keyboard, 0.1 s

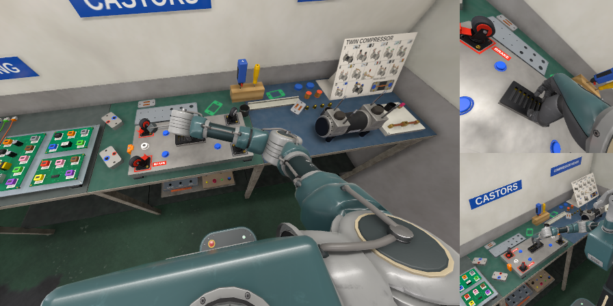R -184 569 416, -1 100 0, -17 0 99, 20, tips 15 23 124, 15 71 125, 6 44 74, -10 40 66, -21 39 59. Base. Head -10 60. Camera 658, 0 87 49, 100 0 0

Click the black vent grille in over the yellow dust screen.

> x3 thumb 0 2 0 index 0 -1 0
